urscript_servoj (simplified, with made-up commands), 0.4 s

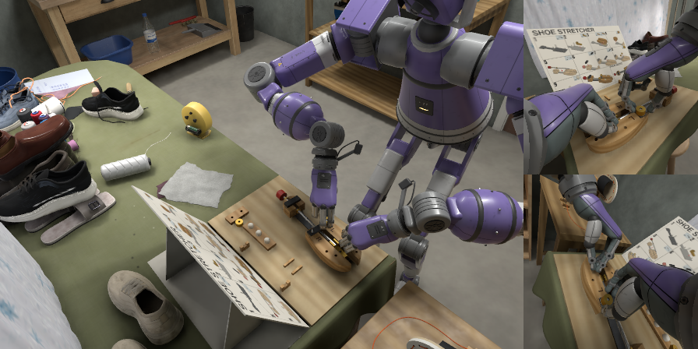R joints 90 45 -86 127 30 -65 57, 440 -44 803, 4 1 -100, 85 53 4, 24, tips 14 27 124, 23 67 125, 7 66 125, -10 40 65. L joints 56 45 -47 116 54 -45 30, 458 34 802, -11 -48 -87, -88 45 -14, 0, tips 15 -42 124, 22 -51 126, 4 -49 125, -11 -46 119. Torso joints 374. Base. Camera 1008 325 1595, -50 -53 -68, -67 74 -8
right: servoj([1.5688, 0.7907, -1.5046, 2.2143, 0.5178, -1.1292, 0.9979])
right: rq_move(190)
right: set_thumb([0.014, 0.027, 0.124])
right: set_index([0.023, 0.067, 0.125])
right: set_middle([0.007, 0.066, 0.125])
right: set_ring([-0.010, 0.040, 0.065])
left: servoj([0.9813, 0.7794, -0.8199, 2.0176, 0.9502, -0.7882, 0.5227])
left: rq_move(255)
left: set_thumb([0.015, -0.042, 0.124])
left: set_index([0.022, -0.051, 0.126])
left: set_middle([0.004, -0.049, 0.125])
left: set_ring([-0.011, -0.046, 0.119])
set_torso([0.374])
set_base([0.000, 0.000, 0.0000])

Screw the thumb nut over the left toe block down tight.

right: servoj([1.5647, 0.7879, -1.5044, 2.2040, 0.5224, -1.1193, 0.9957])
right: rq_move(222)
right: set_thumb([0.015, 0.033, 0.124])
right: set_index([0.024, 0.060, 0.125])
right: set_middle([0.007, 0.060, 0.125])
right: set_ring([-0.010, 0.040, 0.066])
left: servoj([0.9737, 0.7789, -0.8258, 2.0032, 0.9601, -0.7803, 0.5132])
left: set_thumb([0.015, -0.045, 0.123])
left: set_index([0.021, -0.047, 0.124])
left: set_middle([0.004, -0.050, 0.124])
left: set_ring([-0.012, -0.052, 0.122])
